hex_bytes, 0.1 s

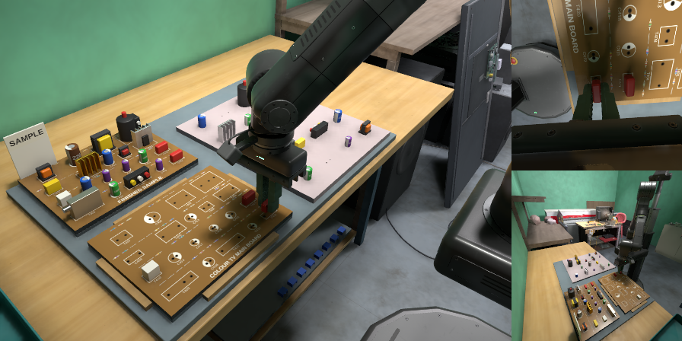R 28 473 535, 0 100 0, -76 0 65, 11. Camera 1291, 1 60 80, 100 -1 0

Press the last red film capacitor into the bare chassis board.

7FE7FB816800800800FFF
